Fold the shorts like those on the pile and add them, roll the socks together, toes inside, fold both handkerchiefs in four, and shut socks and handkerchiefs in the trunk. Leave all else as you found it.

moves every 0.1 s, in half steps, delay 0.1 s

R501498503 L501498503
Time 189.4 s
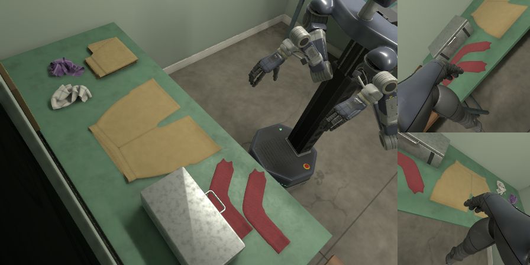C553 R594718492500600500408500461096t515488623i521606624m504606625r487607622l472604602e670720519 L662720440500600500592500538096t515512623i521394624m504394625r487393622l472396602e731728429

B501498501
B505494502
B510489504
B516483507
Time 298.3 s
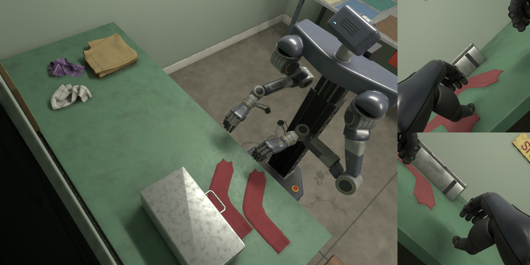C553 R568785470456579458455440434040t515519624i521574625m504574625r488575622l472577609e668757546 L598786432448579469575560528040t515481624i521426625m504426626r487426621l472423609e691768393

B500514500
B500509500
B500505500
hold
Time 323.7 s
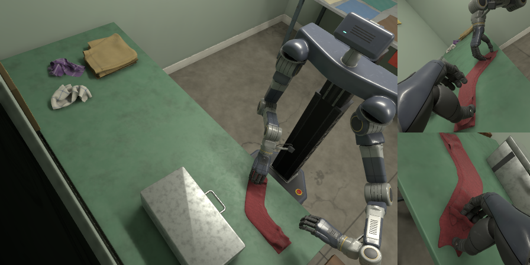C553 R600801413500600499470499405046t515517624i521578625m504577625r487578621l472580610e618782509 L637777345469590531563544436045t515483624i521423625m504423625r487423621l472421609e707752373

hold
R500500503
R499500504 L500498506 B500502500
R498500509 L499498510 B501503499
R499498510 L501498511 B502504498
R498498511 L501500511 B502505498
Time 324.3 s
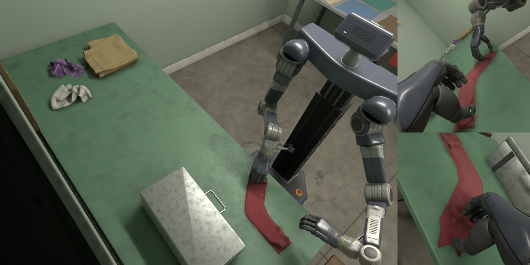C553 R600801413500600499470499405046t515517624i521578625m504577625r487578621l472580610e618782509 L637777346469590531563544436045t515483624i521423625m504423625r487423621l472421609e707752373

R496500513 L499500513500498500500 B502507498
R498500514500498500500 L499498516 B502508498
R497500516 L500498518 B502509498
R495500517 L498498520 B503510497
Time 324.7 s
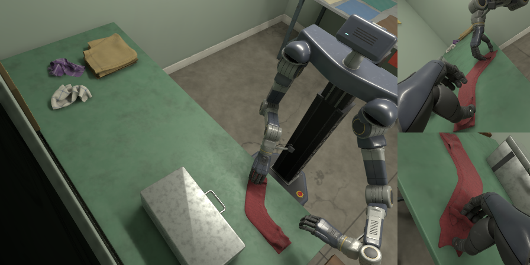C553 R600801413500600499470499405046t515517624i521578625m504577625r487578621l472580610e621782508 L637777346469590531563544436045t515483624i521423625m504423625r487423621l472421609e709754372

R495498520 L497498521500498500500 B503511497
R494500522500498500500 L497498521 B504511496
R494500522 L500498524500498500500 B504512496
R493500523500498500500 L497498527 B504513496
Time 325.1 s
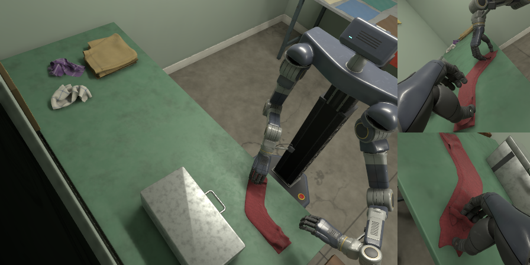C553 R600801413500600499470499405046t515517624i521578625m504577625r487578621l472580610e625782507 L637777345469590531563544436045t515483624i521423625m504423625r487423621l472421609e711757370

R493498523 L498500527500498500500 B504514496
R495498524500498500500 L498498527 B504514496
R493500526 L498498530500498500500e511510515 B504515496
R492500528500498500500 L498498530500498500500 B505515495
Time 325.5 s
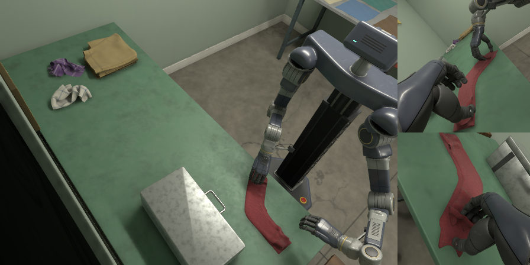C553 R600801413500600499470499405046t515517624i521578625m504577625r487578621l472580610e631782505 L637777346469590531563544436045t515483624i521423625m504423625r487423621l472421609e713760368

R492500528 L498498530 B505516495
R492500528500498500500 L497500529500498500500 B505516495
R492500528 L498500530 B505516495
R493500528500498500500 L497498531500498500500 B505516495
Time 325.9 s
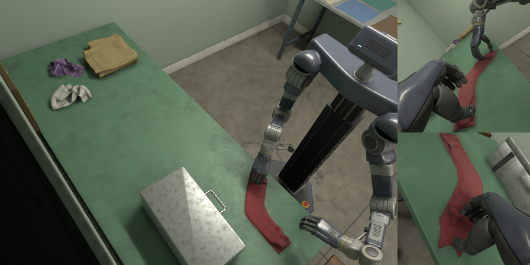C553 R600801413500600499470499405046t515517624i521578625m504577625r487578621l472580610e638782502 L638777345469590531563544436045t515483624i521423625m504423625r487423621l472421609e716763364

R493498528 L497498532 B504516496
R493498528500498500500 L499498530500498500500 B504516496
R493500528 L499498530 B505516495
R494500526500498500500 L497498529500498500500 B505515495
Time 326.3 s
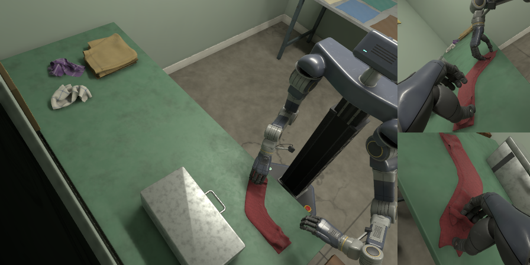C553 R601801413499600499470499405046t515517624i521578625m504577625r487578621l472580610e645781498 L638777345469590531563544436045t515483624i521423625m504423625r487423621l472421609e718766362

R493500525501496498500 L496500527500498500500 B505515495
R493500525 L498500529500498500500 B504514496
R493500525 L498498529500498500500 B504514496
R496500525500498500500 L499498527 B504513496
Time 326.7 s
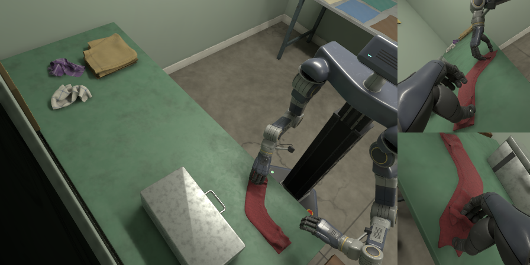C553 R601801413500600499470499405046t515517624i521578625m504577625r487578621l472580610e651780493 L638777345469590531563544436045t515483624i521423625m504423625r487423621l472421609e719769359

R496500522 L499498524500498500500 B504513496
R494500521 L498500522e505506514 B503512497
R495500519 L498500522 B503511497
R497498518500498500500 L500498520 B503509497
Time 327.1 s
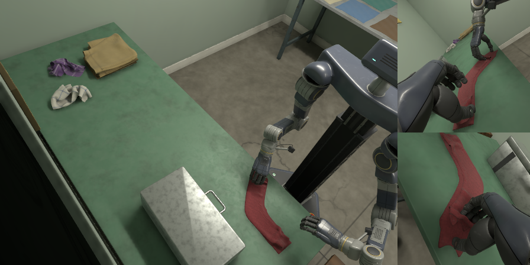C553 R601801412500600499470499405046t515517624i521578625m504577625r487578621l472580610e656780489 L638777345469590532563544436045t515483624i521423625m504423625r487423621l472421609e720771357

R497498518 L499498517500498500500 B503508497
R496500515 L498498516 B502508497
R496500512 L499498514 B502507498
R497500510 L500498513 B502506499
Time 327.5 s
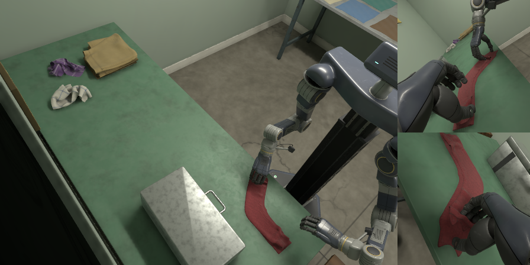C553 R601801413500600499470499405046t515517624i521578625m504577625r487578621l472580610e659779486 L638777345469590532563544436045t515483624i521423625m504423625r487423621l472421609e720773356

R498500509 L500498510 B501504499
R500500507 L500500507 B501503499
hold
hold
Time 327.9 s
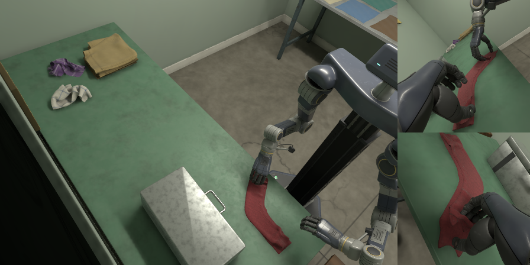C553 R601801412500600499470499405046t515517624i521578625m504577625r487578621l472580610e660779484 L638777345469590532563544436045t515483624i521423625m504423625r487423621l472421609e720773355

hold
L500500503
Re503490502 Le499494504
R502502501e506480505 Le498486509
Re511470506 L502500501e498480513
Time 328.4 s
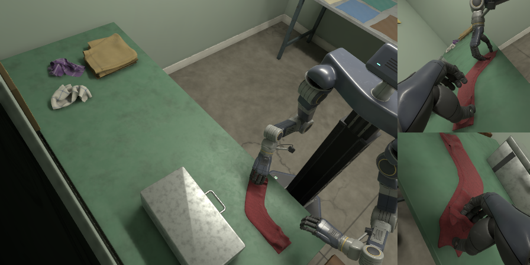C553 R601801412500600499470499405046t515517624i521578625m504577625r487578621l472580610e661778484 L638777345469590532563544436045t515483624i521423625m504423625r487423621l472421609e720773355

R500502503e512464507 Le497476518
Re512460507 Le497472518
Re511458506 Le497470518
Re508460506 Le496470515
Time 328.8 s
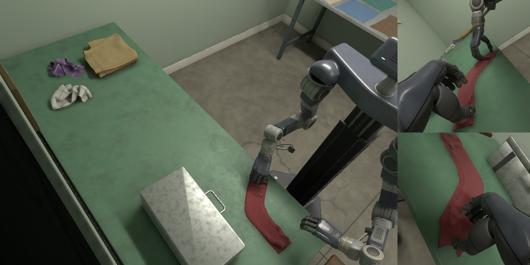C553 R601801412500600499470499405046t515517624i521578625m504577625r487578621l472580610e663771485 L638777345469590532563544436045t515483624i521423625m504423625r487423621l472421609e720768359

R502498501i500499500e506462505 Le498472513
Ri500499501m500501501e505468504 L500498503e497476510
Re503476502 Le498482506
hold
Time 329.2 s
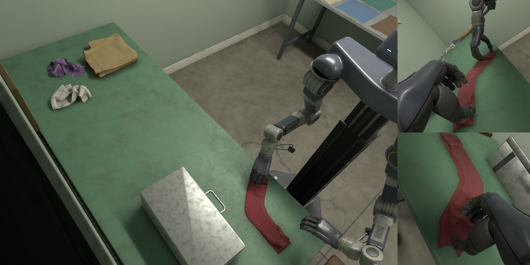C553 R601801412500600499470499405046t515516624i521577625m504577625r487578621l472580610e665763486 L638777345469590532563544436045t515483624i521423625m504423625r487423621l472421609e719762362

hold
Ri500500499
Rm500500499
hold
hold
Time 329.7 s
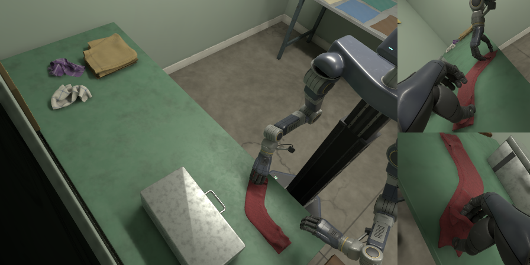C553 R601801412500600499470499405046t515516624i521577625m504577625r487578621l472580610e665761487 L638777345469590532563544436045t515483624i521423625m504423625r487423621l472421609e719761362

R499500504496500502500
R498500506493500502500
hold
R500500503499500502500
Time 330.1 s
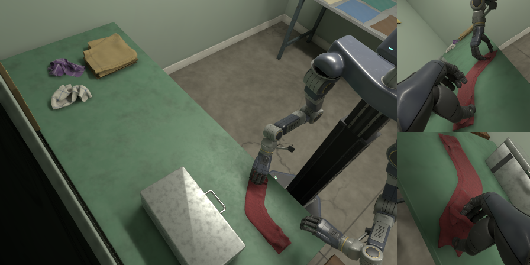C553 R601801413499600496470496405046t515516624i521577625m504577625r487578621l472580610e666761487 L638777345469590532563544436045t515483624i521423625m504423625r487423621l472421609e719761362

R502500501499500502500
hold
hold
hold
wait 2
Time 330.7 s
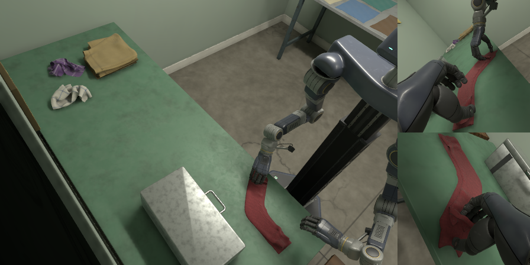C553 R601801413498600496470496405046t515516624i521577625m504577625r487578621l472580610e667761487 L638777345469590532563544436045t515483624i521423625m504423625r487423621l472421609e719761362

R503500500
hold
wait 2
R499502502
hold
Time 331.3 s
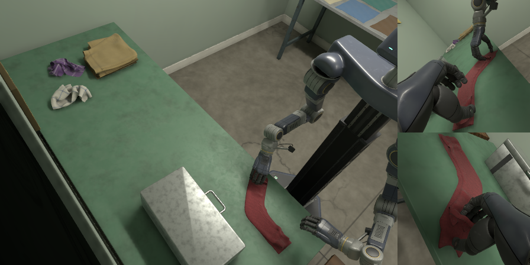C553 R601801413499600496470496405046t515516624i521577625m504577625r487578621l472580610e667761487 L638777345469590532563544436045t515483624i521423625m504423625r487423621l472421609e719761362

R502502501
R502504501i500500501m500500501
hold
Rt501500500
hold
R500506503
Rm500501501
Rt501501501i501501500
hold
R502506501t500502500i500498499m500499499r500494500l500494500
R500506500t500507499i499495499m500497499r500492500l500492500
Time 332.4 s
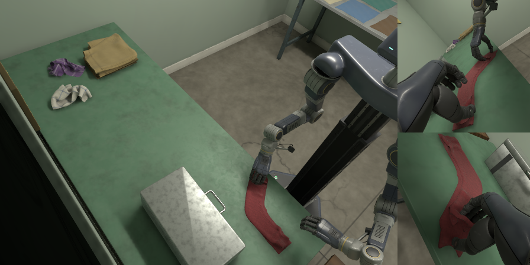C553 R601801412498600496470495405046t515516625i521577626m504577626r487578621l472580610e667761487 L638777345469590532563544436045t515483624i521423625m504423625r487423621l472421609e719761362

R501506498t500502500i500499500m500499500r500495500l500495500
R501504498t501509499i500496500m500498500r500497500l500497500
Rt500502500i500498500m500498500r500501500l500501500
R501504498t501506499i500497500r500498500l500498500
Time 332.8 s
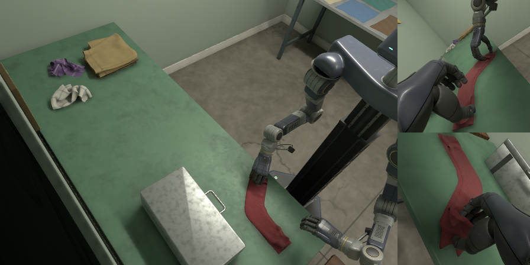C553 R601801412498600496470496405039t515519624i521574625m504574625r487571622l472573610e666761487 L638777345469590532563544436045t515483624i521423625m504423625r487423621l472421609e719761362

Rt501512498i500493499m500496500r500497500l500497500
R501504498t500501500i500500501m500500501
R501502498t500506499i500496499m500498500r500497500l500497500
R500502500t499498501i500499500m500498500r500499500l500499500
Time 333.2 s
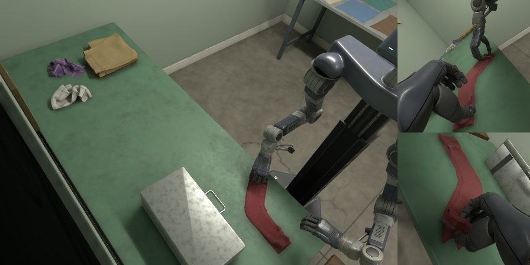C553 R600801411498600496470495405026t516529623i521569625m504571625r487568621l472570610e666761487 L638777345469590532563544436045t515483624i521423625m504423625r487423621l472421609e719761362

R500502500t499501501i500496500m500496500r500498500l500498500
R501502498i500497501m500496501
R501502498t500502501i500497501m500496501r500496500l501496500
R500504500t500503500i500496500m500496500r500497500
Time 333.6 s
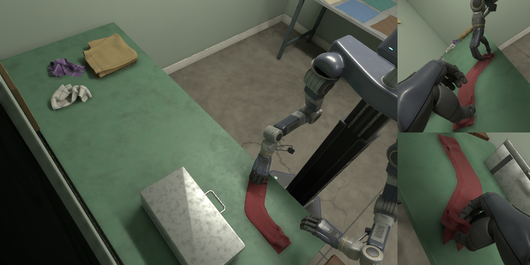C553 R600801410498600496470495405024t515528624i521566625m504567625r487566621l472568610e665761487 L638777345469590532563544436045t515483624i521423625m504423625r487423621l472421609e719761362

R500504500t501508498i500496499m500498499r500495500l500495500
R500504500t500503500i500496500m500497500r500497500l500497500
R500504500t500503500i500495500m500496500r500496500l500496500
Rr500498500
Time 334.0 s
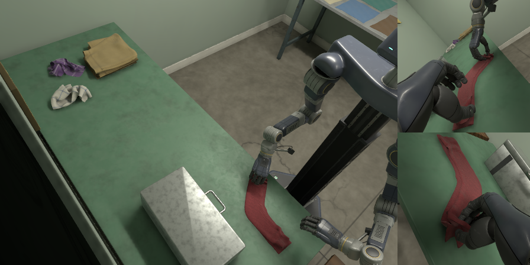C553 R600801410498600496470495405015t516533624i521563625m504563625r487561622l472563610e665762486 L638777345469590532563544436045t515483624i521423625m504423625r487423621l472421609e719761362

R502504501t500503500i500495500m500495500r500497500l500497500
R500504500t500504500m500496500
R500504500i500494500m500495500r500495500l500494500
R502504501t499505500i500494500m500495500r500495500l500494500
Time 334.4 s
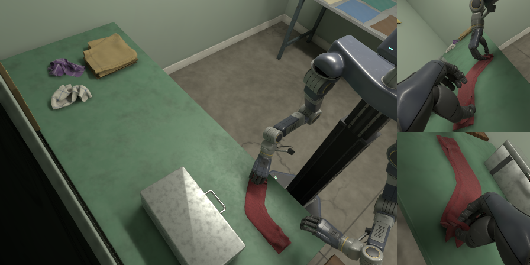C553 R600801409498600495470495405009t516534624i521558626m504559625r487558622l472560610e664762486 L638777345469590532563544436045t515483624i521423625m504423625r487423621l472421609e719761362

Rt499505500i500493499m500495500r500495500l500494499
Rt499507500i500492499m500494500r500495500l500494499
Rt500503499i500496499m500494499r500494500l500495500
R502506504m500493499r500495500
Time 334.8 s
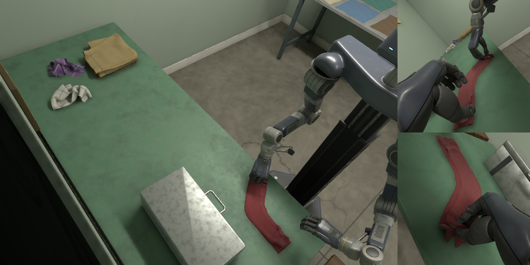C553 R600801409498600495470495405004t515535626i521554626m504555626r487552622l472552609e664762486 L638777345469590532563544436045t515483624i521423625m504423625r487423621l472421609e719761362

Rt501517495i499491497m500496498
R502506504t502529489i499486494m500494496
Rt503538484i498482492m501492495
Rt503536484
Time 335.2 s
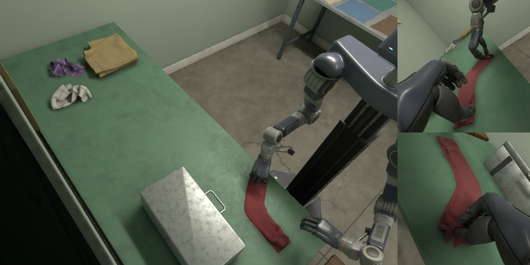C553 R600801409498600496470495405002t516536626i522552626m504553626r487548622l472549609e664762486 L638777345469590532563544436045t515483624i521423625m504423625r487423621l472421609e719761362

hold
hold
R500488497508500496500
R499476494518500493500
R496472492522500491500m500490495
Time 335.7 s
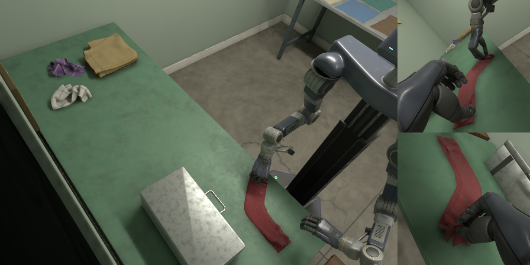C553 R600800408499600498470498405000t516538625i522553626m504554626r487548622l472549609e662763485 L638777345469590532563544436045t515483624i521423625m504423625r487423621l472421609e719761362

R497472490523500492500
R497474488526500492500
R495476486527500490500i497480491
R495478484527500490500
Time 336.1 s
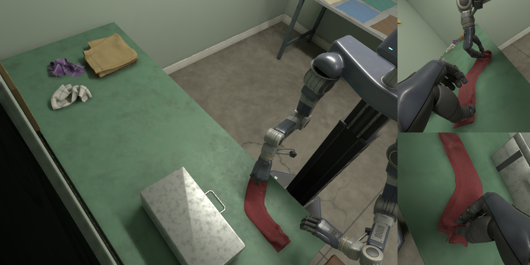C553 R599794407505599516470517406000t516539625i522553626m503554626r487548622l472549609e649766478 L638777345469590532563544436045t515483624i521423625m504423625r487423621l472421609e719761362

R494482481526500492500
R497488488516500495500
hold
hold
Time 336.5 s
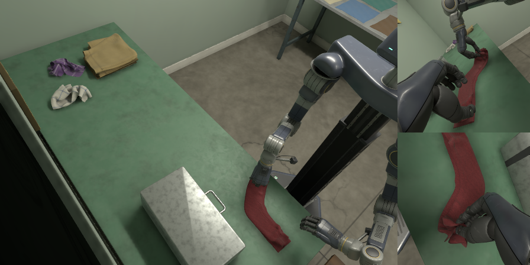C553 R598790404511594533472535411000t516539625i522553626m503554626r487548622l472549609e636766468 L638777345469590532563544436045t515483624i521423625m504423625r487423621l472421609e719761362

hold
hold
hold
R499500502
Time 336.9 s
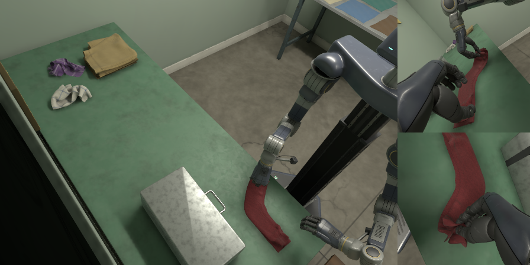C553 R598790404511594533472535411000t516539625i522553626m503553626r487548622l472549609e636766468 L638777345469590532563544436045t515483624i521423625m504423625r487423621l472421609e719761363

hold
hold
R500500503
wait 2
R498500493511500498500
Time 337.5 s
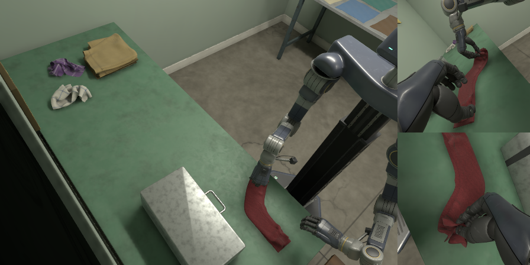C553 R598791404511594533472535411000t516539625i522553626m503553626r487548622l472549609e636766468 L638777345469590532563544436045t515483624i521423625m504423625r487423621l472421609e719761363

R496502485522500494500
R496502479526498492500
R494504481526500492500
R496504482525500494500
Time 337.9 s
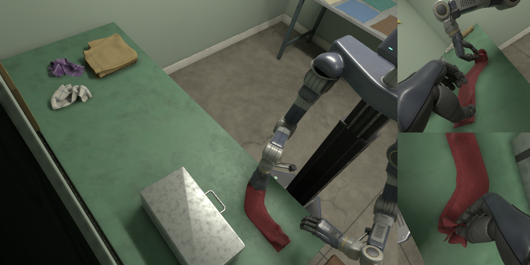C553 R597791401515587547474550417000t516539625i522553626m503553626r487548622l472549609e629764462 L638777345469590532563544436045t515483624i521423625m504423625r487423621l472421609e719761362

R496504482525500494500
R496508482526500492500
R495514484526500492500
R495518484526500492500
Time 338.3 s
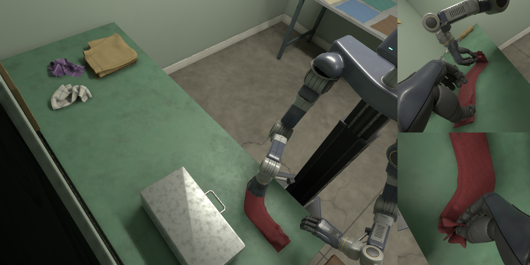C553 R596792397520574564478567429000t516539625i522553626m503553626r487548622l472549609e620760451 L638777345469590532563544436045t515483624i521423625m504423625r487423621l472421609e719761363

R496520485523500492500
R498512493512500497500
R500504500503500500500
hold
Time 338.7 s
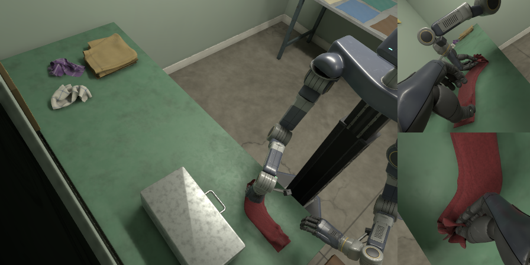C553 R595795395523564573481577439000t516539625i522553626m503553626r487547622l472549609e616755443 L638777345469590532563544436045t515483624i521423625m504423625r487423621l472421609e719761363

hold
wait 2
Rt503529487i498483493m501492496r500501500l500502500
Rt501514494i499496498m501500498r500507500l499506500
R500498503t500496498i498507499m501509499r500515500l499518501
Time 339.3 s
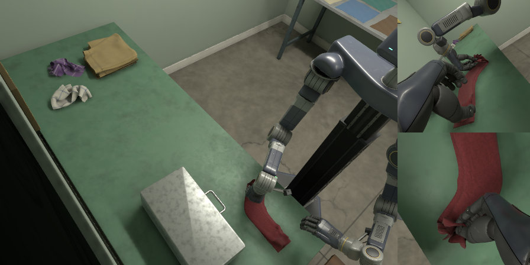C553 R595795395523564573480577439000t515539625i524552626m503553626r487548622l472549609e616755443 L638777345469590532563544436045t515483624i521423625m504423625r487423621l472421609e719761363

Rt500489499i496513500m500510499r500516500l501513500
Rt501486500i498515500m500510500l501510499
Rt500490501i498509500m500505500r500505500l501505499
Rt500497500i499502499
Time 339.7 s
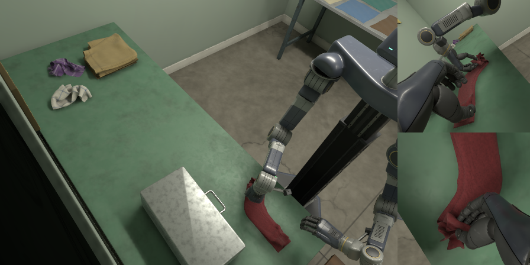C553 R595795395523564573480577439018t515531624i522564626m504564625r487564622l472564609e616755443 L638777345469590532563544436045t515483624i521423625m504423625r487423621l472421609e719761363

hold
Rt500501500
hold
hold
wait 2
